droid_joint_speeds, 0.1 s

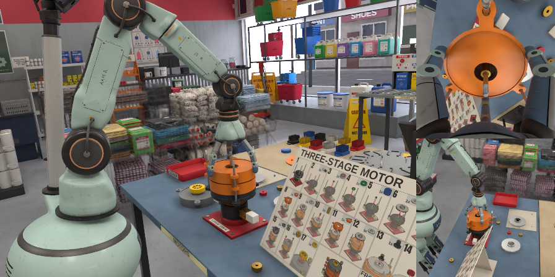R joints 13 9 119 3 44 -14, 375 -87 992, -1 0 -100, 100 -1 -1, 139, tips 0 -79 147, 68 39 147, -66 37 147. Torso joints 273. Base. Camera -186 -898 1327, 50 83 -24, 85 -53 -8

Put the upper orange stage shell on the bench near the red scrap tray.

[-0.01, -0.26, -0.16, -0.02, 0.42, 0.04, 0.12, 0.000, 0.000, 0.000, 0.000, 0.000, 0.000, 0.000, 0.000, 0.000, 0.000, 0.000, 0.000, 0.00]
